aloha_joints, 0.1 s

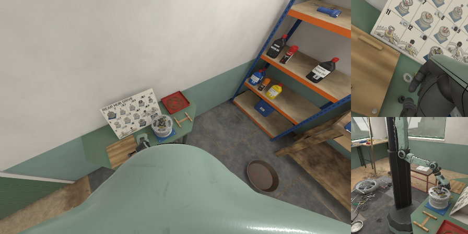R joints -35 -8 90 -14 -48 25, 453 238 24, 0 1 -100, 96 29 0, 5, tips 22 39 129, 24 73 131, 8 52 89, -13 49 79. Torso joints 827. Base. Head -3 58. Camera 99 -4 992, 53 -3 -85, -5 -100 0
[-0.610, -0.131, 1.575, -0.250, -0.833, 0.431, 0.04, 0.022, 0.039, 0.129, 0.024, 0.073, 0.131, 0.008, 0.052, 0.089, -0.013, 0.049, 0.079, 0.827, 0.000, 0.000, 0.000, -0.055, 1.013]

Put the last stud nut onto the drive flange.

[-0.618, -0.126, 1.560, -0.259, -0.828, 0.433, 0.04, 0.022, 0.039, 0.129, 0.024, 0.073, 0.131, 0.008, 0.052, 0.090, -0.013, 0.049, 0.079, 0.827, 0.000, 0.000, 0.000, -0.054, 1.013]
